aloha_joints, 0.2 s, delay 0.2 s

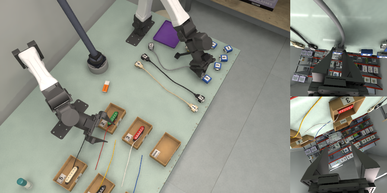R joints -22 -50 146 29 57 -3, 300 -298 947, 84 25 -49, -13 95 27, 69. L joints 13 10 123 6 90 0, 465 208 827, 64 -15 -75, 22 98 0, 30. Camera 644 -543 1961, -27 39 -88, 85 53 -2
[0.223, 0.182, 2.145, 0.097, 1.571, -0.001, 0.40, -0.381, -0.864, 2.546, 0.506, 0.993, -0.055, 0.92]

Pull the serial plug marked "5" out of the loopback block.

[0.205, 0.079, 2.085, 0.240, 1.221, -0.289, 0.27, -0.145, -0.555, 2.371, 0.323, 0.900, 0.312, 0.84]
